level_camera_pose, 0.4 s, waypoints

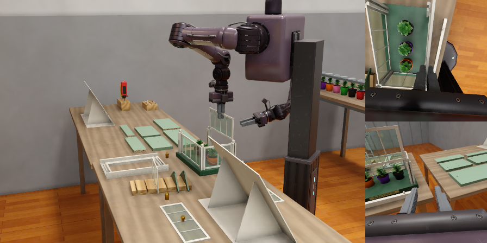R 322 592 2193, -96 26 -7, -7 0 100, 34. L 183 500 1992, 0 100 0, 92 0 38, 3. Base. Camera 732, 0 26 97, 100 1 0
R580648798404526493493500600034 L546625748500600500592500538003 B500500500

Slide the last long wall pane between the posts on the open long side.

R581648798 L546642748500600500592500538000
